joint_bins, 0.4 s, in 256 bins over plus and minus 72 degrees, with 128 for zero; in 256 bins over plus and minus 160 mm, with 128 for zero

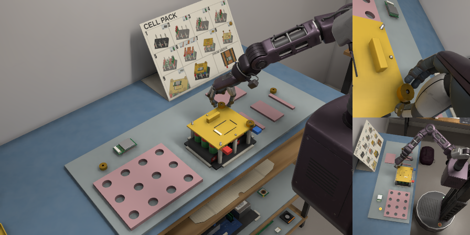R joints 107 39 -123 104 82 -31 24, 524 -67 967, 0 0 -100, 69 72 0, 32, tips 13 17 104, 20 61 105, 5 62 105, -8 34 56, -18 33 50. Torso joints 677. Base. Camera -198 542 1708, 66 -39 -65, -55 -84 -4

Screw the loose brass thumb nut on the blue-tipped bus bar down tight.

128 127 128 128 126 127 130 10 129 138 127 128 121 127 128 121 127 128 128 128 128 128 128 128 128 128 128
